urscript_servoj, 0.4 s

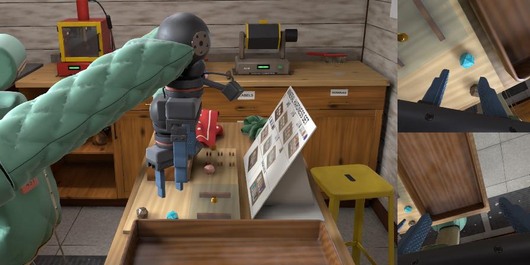R joints 131 62 -98 107 -63 110 -131, 631 -379 315, 0 0 -100, 0 -100 0, 110. L joints 124 22 -106 120 117 -74 47, 548 -72 103, 0 0 -100, -67 -74 0, 48. Torso joints 468. Camera 730 -1106 628, -10 94 -34, 100 10 -1
servoj([2.2783, 1.0785, -1.7143, 1.8733, -1.1028, 1.9230, -2.2873]) # right
rq_move(0) # right
servoj([2.1692, 0.3893, -1.8468, 2.0953, 2.0435, -1.2909, 0.8273]) # left
rq_move(144) # left
set_torso([0.468])

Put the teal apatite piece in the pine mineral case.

servoj([2.2781, 1.0791, -1.7143, 1.8750, -1.1028, 1.9219, -2.2865]) # right
servoj([2.1341, 0.3586, -1.8702, 2.0934, 1.9951, -1.2509, 0.8538]) # left
set_torso([0.469])
